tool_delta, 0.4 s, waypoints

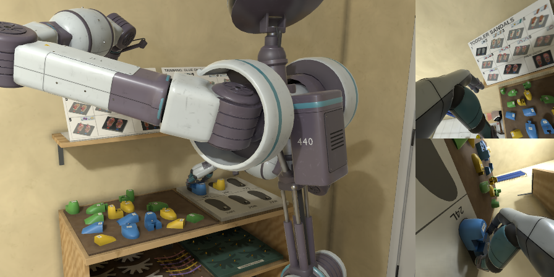R -60 633 1839, -34 73 59, -87 -1 -49, 33, tips 22 21 153, 22 92 155, 9 56 79. L -348 168 1349, 0 100 0, 77 0 -64, 119, tips 22 14 152, 30 -130 154, 6 -130 154. Camera 688, 0 22 98, 100 0 0

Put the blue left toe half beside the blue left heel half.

R507500508499500499485t502525495i504476495m500500500
